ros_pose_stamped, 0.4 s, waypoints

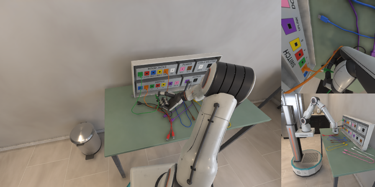R 619 -25 101, 38 92 0, 0 0 -100, 0, tips 23 52 154, 26 80 157, 9 64 89, -15 61 79, -31 60 72. Base. Camera 23 147 731, 71 -7 -70, -10 -100 0
pose: {position: {x: 0.6191, y: -0.0245, z: 0.1010}, orientation: {x: -0.692, y: 0.139, z: -0.137, w: 0.695}}
gripper: {position: 0.0000}
thumb: {thumb_x: 0.0233, thumb_y: 0.0520, thumb_z: 0.1538}
index: {index_x: 0.0260, index_y: 0.0802, index_z: 0.1571}
middle: {middle_x: 0.0093, middle_y: 0.0640, middle_z: 0.0891}
ring: {ring_x: -0.0145, ring_y: 0.0613, ring_z: 0.0793}
little: {little_x: -0.0314, little_y: 0.0598, little_z: 0.0719}
base: {forward: 0.0000, left: 0.0000, turn_left: 0.000}

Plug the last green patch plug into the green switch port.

pose: {position: {x: 0.6360, y: -0.0229, z: 0.0998}, orientation: {x: -0.693, y: 0.140, z: -0.139, w: 0.694}}
gripper: {position: 0.0001}
thumb: {thumb_x: 0.0284, thumb_y: 0.0776, thumb_z: 0.1395}
index: {index_x: 0.0319, index_y: 0.0551, index_z: 0.1402}
middle: {middle_x: 0.0094, middle_y: 0.0636, middle_z: 0.0889}
ring: {ring_x: -0.0149, ring_y: 0.0618, ring_z: 0.0790}
little: {little_x: -0.0308, little_y: 0.0597, little_z: 0.0719}
base: {forward: 0.0002, left: 0.0001, turn_left: 0.000}
